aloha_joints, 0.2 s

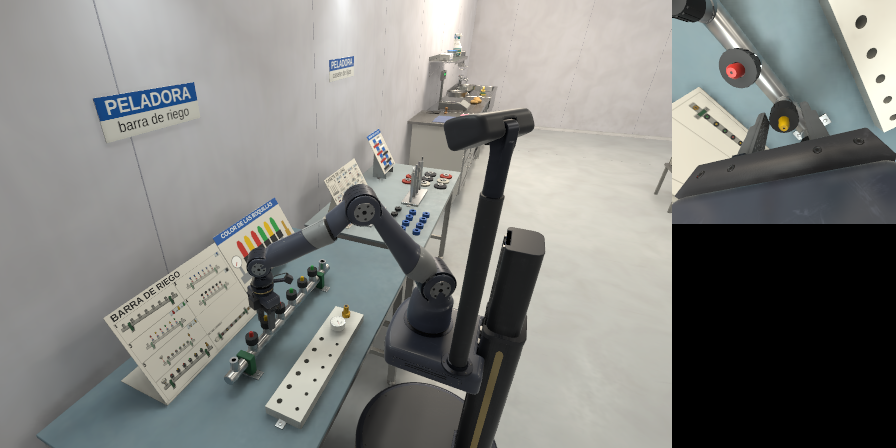R joints -32 46 68 0 65 142, 515 288 107, 0 1 -100, -94 35 0, 47. Torso joints 505. Base. Camera -69 985 925, 38 -80 -47, -90 -43 -1
[-0.560, 0.800, 1.190, 0.008, 1.142, 2.480, 0.43, 0.505, 0.000, 0.000, 0.000]

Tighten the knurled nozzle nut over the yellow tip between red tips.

[-0.560, 0.801, 1.189, 0.007, 1.143, 2.484, 0.50, 0.505, 0.000, 0.000, 0.000]
